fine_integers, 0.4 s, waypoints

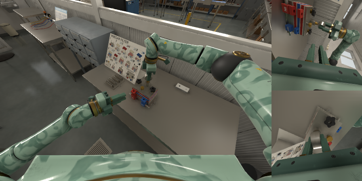R 543 -82 184, 0 0 -100, -100 -1 0, 23. L 374 64 212, 56 -81 -18, 18 -9 98, 13. Base. Head 0 52. Camera 117 0 593, 61 0 -79, 0 -100 0
54271,-8181,18418,-22290,22115,29,2346,37381,6380,21235,16596,6076,3699,1349,0,0,0,-11,9090

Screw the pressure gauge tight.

54417,-8169,18467,-11708,29143,8,6346,37393,6342,21228,16600,6077,3700,1349,1,-6,-5,-7,9090
